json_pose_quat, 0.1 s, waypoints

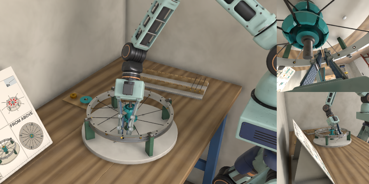R 437 247 75, -24 57 -79, -92 -38 0, 13. Base. Camera -19 967 752, 42 -75 -51, -86 -51 3
{"arm": {"position": [0.437, 0.247, 0.075], "rotation": [0.180, -0.785, 0.526, 0.273], "gripper": 0.013}, "base": [0.000, 0.000, 0.000]}

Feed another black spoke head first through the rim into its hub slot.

{"arm": {"position": [0.437, 0.246, 0.076], "gripper": 0.000}}
